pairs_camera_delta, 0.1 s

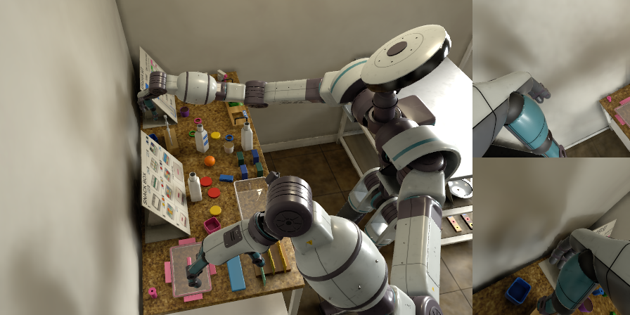R -428 -222 1865, 3 70 72, -66 -52 54, 72, tips 22 11 153, 30 104 155, 5 104 155. L -18 242 822, 3 68 73, 98 -17 12, 119, tips 21 14 152, 30 -130 154, 6 -130 154. Base. Camera 1398, -3 -68 -73

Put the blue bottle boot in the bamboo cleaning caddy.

R: position x=-16 y=+44 z=+30 rotation rx=+1.6 ry=+4.1 rz=+5.0 grip=+1 thumb thumb_x=-1 thumb_y=-1 thumb_z=+0 middle middle_x=+0 middle_y=-1 middle_z=+0 | L: position x=+0 y=-1 z=+0 rotation rx=+0.1 ry=+0.0 rz=+0.1 | base forward=+0 left=+0 turn_left=+0.0
